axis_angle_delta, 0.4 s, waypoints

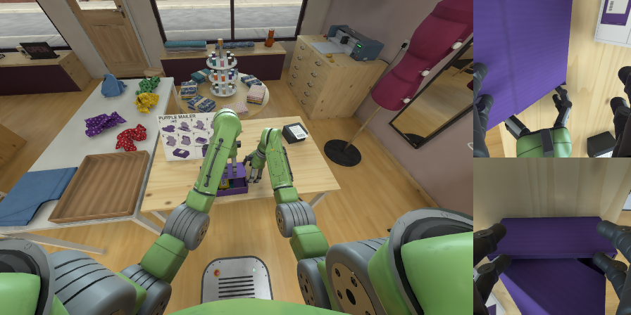R 535 -104 84, -2 29 -96, -100 -7 0, 89, tips 18 -53 147, 18 52 147, -18 53 146, -18 -55 146. L 530 0 225, 25 1 -97, 97 6 25, 126, tips 18 74 147, 18 -72 147, -18 -73 147, -18 74 147. Base. Camera 104 -7 779, 61 -4 -79, -7 -100 0

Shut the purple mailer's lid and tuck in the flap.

right position: -0.2 0.1 -1.2; rotation: -0.97 -0.10 -0.22 1.1; gripper: 9.0; thumb: 0.0 0.0 0.0; index: 0.0 0.0 0.0; middle: 0.0 -0.4 0.2; ring: 0.0 -0.5 0.0
left position: -4.4 -0.3 -8.5; rotation: -0.02 1.00 0.01 7.9; thumb: 0.0 0.0 0.0; index: 0.0 -0.4 -0.2; middle: 0.0 -0.1 0.0; ring: 0.0 0.0 0.0
base: 0.0 0.0 0.0
